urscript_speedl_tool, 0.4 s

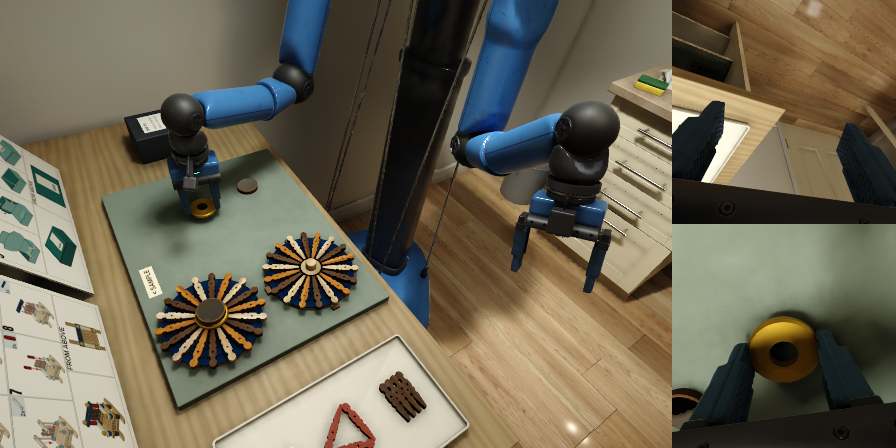R -247 644 665, 0 100 0, -92 0 -39, 53. L 380 492 399, 5 91 -40, 78 -29 -55, 94. Base. Camera 693, 6 72 70, 100 -8 0

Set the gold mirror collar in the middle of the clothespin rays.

speedl(in_tool([0.161, -0.117, -0.059, 0.00, 0.00, 0.00]), a=5) # right
rq_move(139) # right
speedl(in_tool([0.000, 0.000, 0.000, 0.00, 0.00, 0.00]), a=5) # left
rq_move(0) # left
set_base([0.000, 0.000, 0.000])
